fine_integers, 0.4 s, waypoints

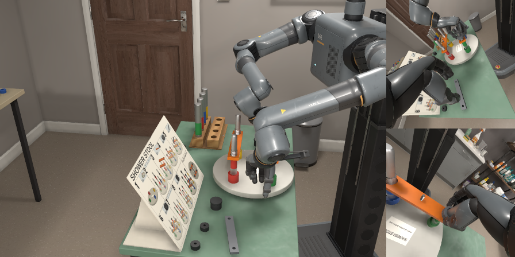R 350 118 174, 2 0 -100, -94 34 -2, 29, tips 17 26 123, 26 70 125, 6 72 125, -13 40 62. L 480 400 233, 0 1 -100, -1 100 1, 51, tips 17 -13 124, 27 -80 125, 6 -80 124, -13 -40 67. Base. Camera 800 1314 916, -12 -88 -46, -99 15 -3
35020,11777,17392,-17963,25619,-173,2858,1729,2578,12327,2560,6979,12472,560,7194,12461,-1322,4037,6183,47962,39963,23270,122,-31386,-117,5059,1667,-1305,12351,2657,-8005,12464,560,-8024,12446,-1309,-4008,6680,0,0,0

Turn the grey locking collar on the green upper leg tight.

35101,11917,17155,-6367,30623,-207,1411,1930,4849,11629,2460,5579,12072,560,5689,11962,-1326,4138,5694,47956,40013,23235,121,-31389,-20,5099,1678,-1295,12352,2629,-8004,12463,560,-8013,12443,-1332,-4003,6607,7,-1,9
